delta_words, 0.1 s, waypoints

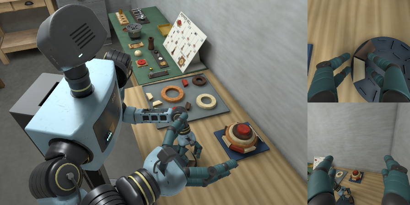R 92 377 240, 79 7 61, 61 11 -79, 112, tips 19 -66 131, 19 66 131, -19 66 131, -19 -66 131. L 162 923 524, 27 86 -44, -94 13 -32, 38, tips 19 27 131, 19 -27 131, -19 -26 131, -19 26 131. Base. Camera 984, -1 72 69, 100 2 0

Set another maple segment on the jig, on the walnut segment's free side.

R right 0 tipaway 0 L right 9 up 21 away 98 ccw 24 tipleft 2 open 1t500500500i500500500m500500500r500500500 B500500500
